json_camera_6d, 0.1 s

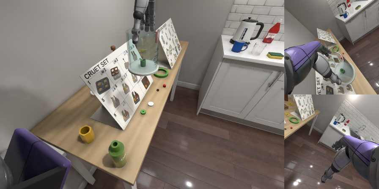R 379 -32 179, 0 74 67, 47 -59 65, 96, tips 15 -12 123, 21 106 124, 4 106 125, -13 107 122. L 4 -176 363, 0 74 67, -39 62 -68, 92, tips 15 5 125, 21 -104 125, 4 -101 126, -12 -96 123. Base. Head 28 42. Camera 1422, 0 -74 -67
{"right": {"position": [0.379, -0.032, 0.179], "rotation": [-0.883, -0.313, 0.350, 0.470, -0.592, 0.655], "gripper": 0.096, "thumb": [0.015, -0.012, 0.123], "index": [0.021, 0.106, 0.124], "middle": [0.004, 0.106, 0.125], "ring": [-0.013, 0.107, 0.122]}, "left": {"position": [0.004, -0.176, 0.363], "rotation": [0.919, 0.264, -0.291, -0.393, 0.620, -0.679], "gripper": 0.092, "thumb": [0.015, 0.005, 0.125], "index": [0.021, -0.104, 0.125], "middle": [0.004, -0.101, 0.126], "ring": [-0.012, -0.096, 0.123]}, "base": [0.000, 0.000, 0.000], "head": [0.489, 0.733]}

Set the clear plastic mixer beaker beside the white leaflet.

{"right": {"position": [0.378, -0.032, 0.179], "rotation": [-0.883, -0.313, 0.350, 0.470, -0.592, 0.655], "gripper": 0.096, "thumb": [0.015, -0.012, 0.123], "index": [0.021, 0.106, 0.124], "middle": [0.004, 0.106, 0.125], "ring": [-0.013, 0.107, 0.122]}, "left": {"position": [0.003, -0.177, 0.362], "rotation": [0.919, 0.264, -0.291, -0.393, 0.620, -0.679], "gripper": 0.077, "thumb": [0.015, -0.018, 0.127], "index": [0.020, -0.093, 0.128], "middle": [0.005, -0.089, 0.127], "ring": [-0.012, -0.094, 0.123]}, "base": [0.000, 0.000, 0.000], "head": [0.488, 0.731]}
